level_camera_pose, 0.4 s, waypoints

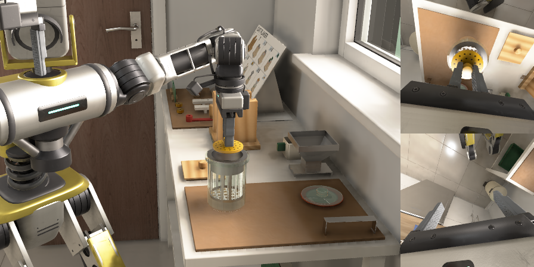R -307 220 808, 0 100 0, 70 0 72, 110. L 65 469 1147, 0 100 0, -9 0 100, 21. Base. Camera 1409, 0 37 93, 100 0 0
R423555452500600500570500572110 L516617537500600500491500600021 B500500500

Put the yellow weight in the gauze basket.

L516624537500600501490499600011
